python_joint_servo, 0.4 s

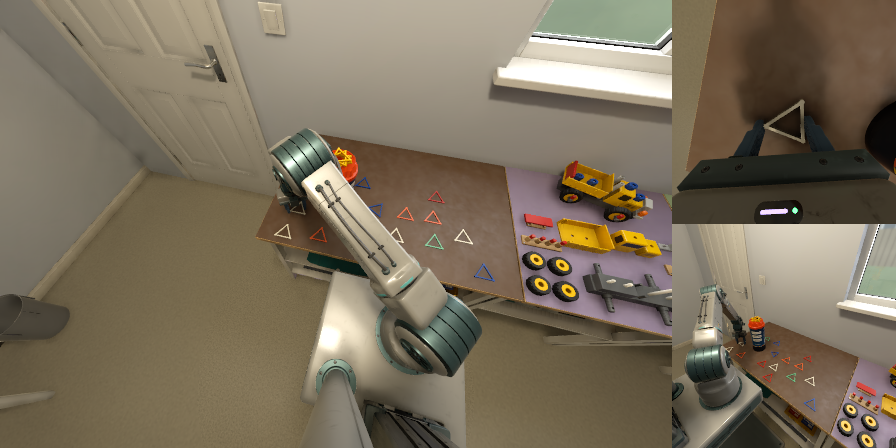R joints -57 63 -12 81 17 38 8, 443 450 753, 0 -1 -100, 50 -87 0, 56. Torso joints 545. Base. Camera -13 166 1539, 47 12 -87, 24 -97 0
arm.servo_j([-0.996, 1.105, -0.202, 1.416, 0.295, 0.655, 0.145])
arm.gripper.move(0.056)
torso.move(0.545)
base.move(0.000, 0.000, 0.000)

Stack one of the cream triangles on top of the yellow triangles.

arm.servo_j([-0.999, 1.074, -0.206, 1.429, 0.288, 0.673, 0.145])
arm.gripper.move(0.046)
